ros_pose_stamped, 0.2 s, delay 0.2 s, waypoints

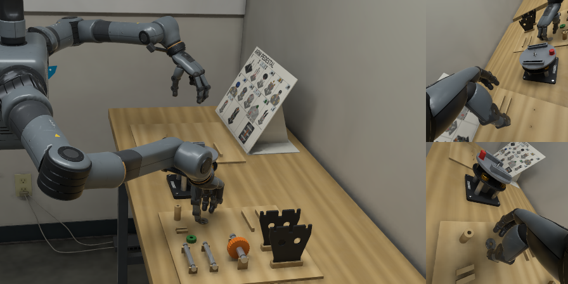R 524 -230 900, 0 0 -100, 62 78 0, 41, tips 17 18 123, 26 75 125, 6 75 125, -13 41 66. L 557 206 1074, -1 0 -100, -78 63 1, 75, tips 17 -1 123, 28 -92 125, 6 -92 124, -13 -40 67. Base. Camera 171 -1664 1723, 23 89 -39, 97 -22 6
right_pose: {position: {x: 0.5239, y: -0.2304, z: 0.8996}, orientation: {x: -0.331, y: -0.944, z: 0.000, w: 0.002}}
right_gripper: {position: 0.0410}
right_thumb: {thumb_x: 0.0171, thumb_y: 0.0177, thumb_z: 0.1235}
right_index: {index_x: 0.0261, index_y: 0.0753, index_z: 0.1250}
right_middle: {middle_x: 0.0056, middle_y: 0.0752, middle_z: 0.1248}
right_ring: {ring_x: -0.0132, ring_y: 0.0407, ring_z: 0.0662}
left_pose: {position: {x: 0.5574, y: 0.2056, z: 1.0735}, orientation: {x: 0.431, y: -0.902, z: -0.003, w: 0.002}}
left_gripper: {position: 0.0751}
left_thumb: {thumb_x: 0.0165, thumb_y: -0.0008, thumb_z: 0.1233}
left_index: {index_x: 0.0277, index_y: -0.0924, index_z: 0.1247}
left_middle: {middle_x: 0.0056, middle_y: -0.0923, middle_z: 0.1244}
left_ring: {ring_x: -0.0131, ring_y: -0.0402, ring_z: 0.0666}
base: {forward: 0.0000, left: 0.0000, turn_left: 0.000}

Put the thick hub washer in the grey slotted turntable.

right_pose: {position: {x: 0.5244, y: -0.2298, z: 0.8957}, orientation: {x: -0.331, y: -0.944, z: 0.000, w: 0.001}}
right_gripper: {position: 0.0351}
right_thumb: {thumb_x: 0.0171, thumb_y: 0.0227, thumb_z: 0.1235}
right_index: {index_x: 0.0251, index_y: 0.0693, index_z: 0.1250}
right_middle: {middle_x: 0.0056, middle_y: 0.0692, middle_z: 0.1248}
right_ring: {ring_x: -0.0134, ring_y: 0.0410, ring_z: 0.0661}
left_pose: {position: {x: 0.5572, y: 0.2060, z: 1.0739}, orientation: {x: 0.433, y: -0.901, z: 0.000, w: 0.002}}
left_gripper: {position: 0.0758}
left_thumb: {thumb_x: 0.0166, thumb_y: -0.0008, thumb_z: 0.1233}
left_index: {index_x: 0.0274, index_y: -0.0926, index_z: 0.1247}
left_middle: {middle_x: 0.0056, middle_y: -0.0925, middle_z: 0.1244}
left_ring: {ring_x: -0.0132, ring_y: -0.0402, ring_z: 0.0667}
